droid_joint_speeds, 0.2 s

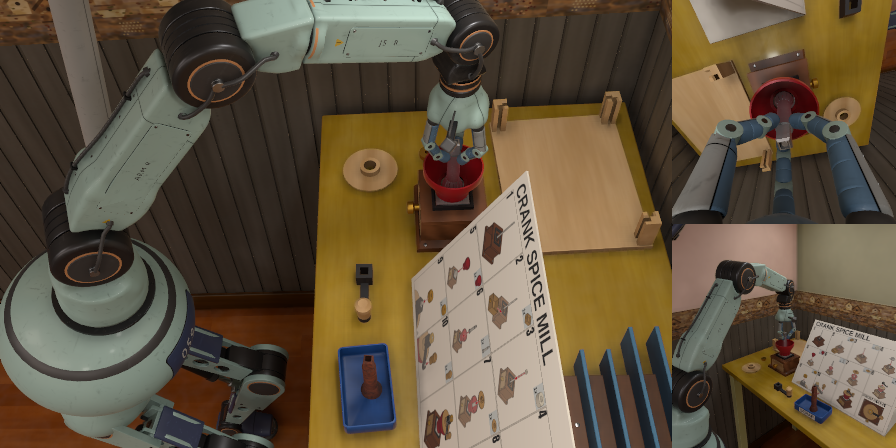R joints -25 25 75 -5 71 -116, 494 229 982, -1 0 -100, -80 60 1, 14, tips 0 -14 146, 12 8 146, -14 8 147. Torso joints 184. Base. Camera 484 -588 1925, -14 57 -81, 99 12 -8

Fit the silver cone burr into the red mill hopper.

[0.01, 0.03, 0.07, 0.00, -0.11, 0.00, 1.00, 0.000, 0.000, 0.000, 0.000, 0.000, 0.000, 0.000, 0.000, 0.000, 0.000, 0.000, 0.000, 0.00]
